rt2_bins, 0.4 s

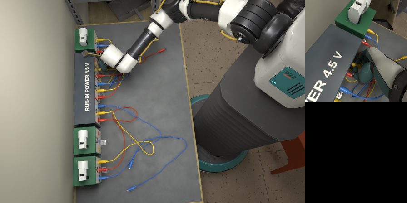R 288 -629 34, 45 3 -89, -64 -69 -34, 0, tips 18 36 106, 19 56 107, 7 45 63, -10 43 56, -22 42 51. Base. Camera 491 -140 1094, -22 -18 -96, -65 76 0

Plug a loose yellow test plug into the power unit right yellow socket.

0 131 127 130 129 129 128 255 128 131 125 129 126 125 128 128 128 128 128 128 128 128 128 128 128 128
